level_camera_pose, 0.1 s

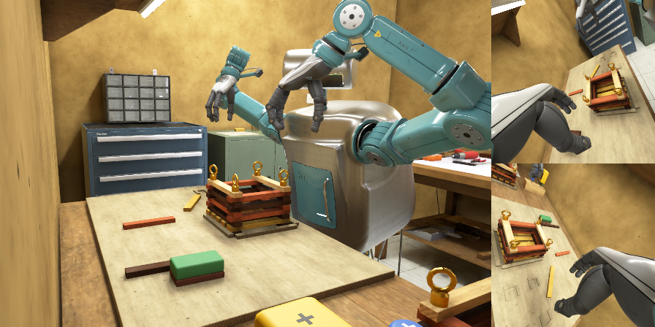R -73 58 1172, 0 100 0, -56 0 -83, 60, tips 15 9 125, 21 84 126, 4 85 125. L 107 50 745, -1 100 -1, 87 0 -49, 60, tips 15 -10 124, 21 -84 125, 4 -85 125. Base. Camera 338, 0 18 98, 100 -1 0
R482515543500600500444500417060t500500500i500500500m500500500 L527513436499600499587500451060t500500500i500500500m500500500 B500500500

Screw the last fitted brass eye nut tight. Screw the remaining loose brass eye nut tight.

R481515543499600501445500417060 L535513431500600500597500476060
